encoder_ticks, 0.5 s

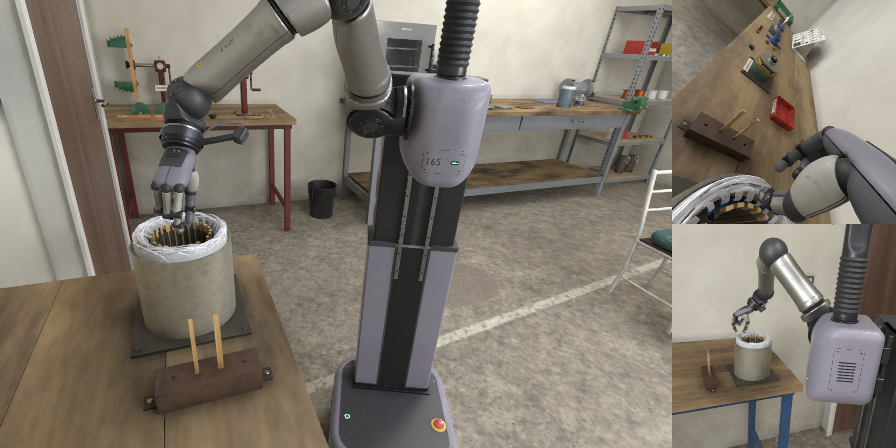R joints 141 9 -61 110 -92 58 65, 394 -449 225, 3 0 -100, 100 2 3, 12, tips 13 22 104, 13 56 105, 6 37 62, -8 34 56. Torso joints 845. Base. Camera 925 -188 498, -90 -4 -43, -7 100 6
3651,2147,1355,3295,997,2704,2787,12,13,22,104,13,56,105,6,37,62,-8,34,56,845,0,0,2048

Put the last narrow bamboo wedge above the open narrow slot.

3536,2153,1494,3088,996,2722,2820,11,13,22,104,12,56,105,5,37,61,-8,34,56,845,0,0,2048
